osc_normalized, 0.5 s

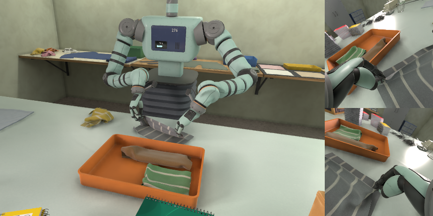R 403 -42 60, -1 37 -93, 91 -37 -16, 0, tips 7 44 99, 17 33 100, 4 47 107. L 480 150 59, -28 -29 -92, -91 37 16, 0, tips 12 -40 101, 18 -43 105, 4 -45 105. Base. Camera 1253 263 470, -90 -22 -37, -25 97 3

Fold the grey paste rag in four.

[0.162, -0.064, -0.194, -0.013, 0.103, 0.038, 1.00, 0.000, 0.000, 0.000, 0.000, 0.000, 0.000, 0.000, 0.000, 0.000, 0.143, -0.049, -0.193, 0.107, 0.056, 0.008, 1.00, 0.000, 0.000, 0.000, 0.000, 0.000, 0.000, 0.000, 0.000, 0.000, 0.000, 0.000, 0.000]
